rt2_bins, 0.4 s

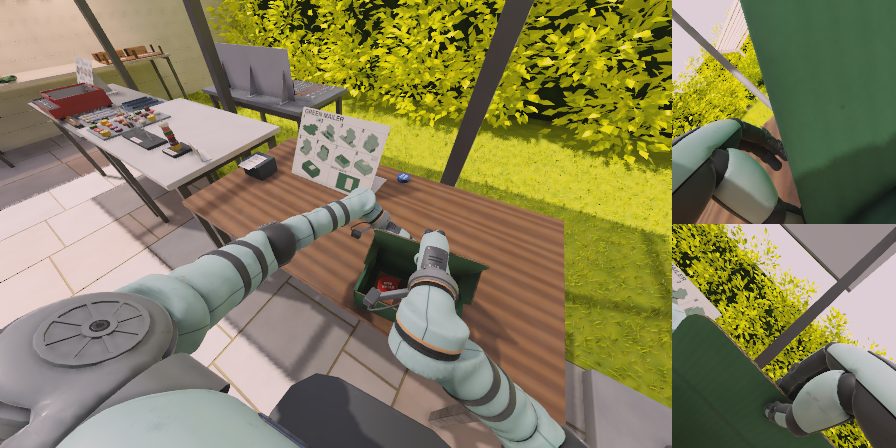R 422 4 269, 68 1 -74, 74 2 68, 0, tips 13 34 104, 19 44 105, 4 44 105. L 549 47 59, -6 -31 -95, 2 95 -31, 50, tips 12 -8 105, 18 -70 105, 3 -70 105. Base. Head 26 42. Camera 110 37 620, 61 32 -72, 43 -90 -3

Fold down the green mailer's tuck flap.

0 126 128 126 128 107 128 255 128 128 129 128 127 128 128 127 128 128 128 128 128 128 128 97 128 128 128 128 128 128 128 128 128 128 128 128 128 128
